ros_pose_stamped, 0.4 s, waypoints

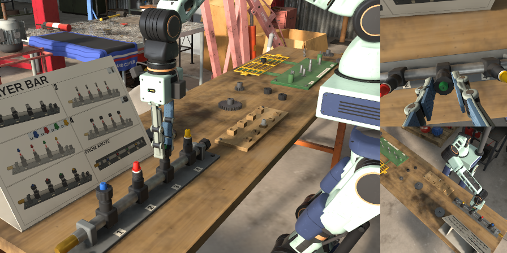R 375 418 110, -1 1 -100, 15 -99 -1, 31. Base. Camera -116 1066 528, 49 -77 -41, -84 -54 1
pose: {position: {x: 0.3747, y: 0.4182, z: 0.1104}, orientation: {x: -0.997, y: -0.073, z: 0.003, w: 0.003}}
gripper: {position: 0.0308}
base: {forward: 0.0000, left: 0.0000, turn_left: 0.000}

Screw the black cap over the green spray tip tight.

pose: {position: {x: 0.3750, y: 0.4190, z: 0.1103}, orientation: {x: -0.931, y: 0.366, z: 0.001, w: 0.003}}
gripper: {position: 0.0195}
